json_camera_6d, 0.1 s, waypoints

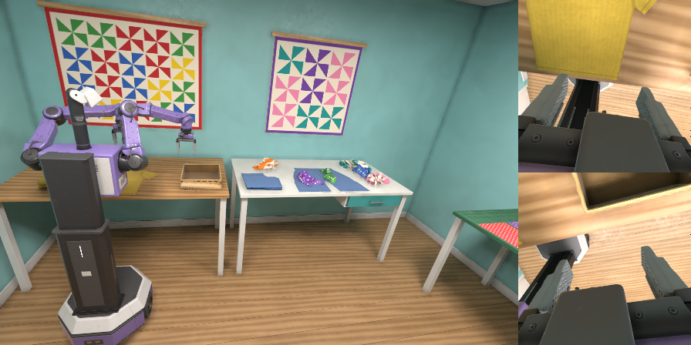R -488 -144 1675, -9 92 37, 98 3 18, 94. L -908 -204 1676, -9 91 39, 98 2 18, 94. Base. Camera 881, 9 -91 -39
{"right": {"position": [-0.488, -0.144, 1.675], "rotation": [-0.154, -0.384, 0.910, 0.983, 0.029, 0.179], "gripper": 0.094}, "left": {"position": [-0.908, -0.204, 1.676], "rotation": [-0.153, -0.404, 0.902, 0.984, 0.022, 0.177], "gripper": 0.094}, "base": [0.000, 0.000, 0.000]}

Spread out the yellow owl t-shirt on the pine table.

{"right": {"position": [-0.502, -0.104, 1.681], "rotation": [-0.197, -0.211, 0.957, 0.977, 0.041, 0.210], "gripper": 0.094}, "left": {"position": [-0.908, -0.205, 1.677], "rotation": [-0.153, -0.404, 0.902, 0.984, 0.022, 0.177], "gripper": 0.094}, "base": [0.000, 0.000, 0.001]}
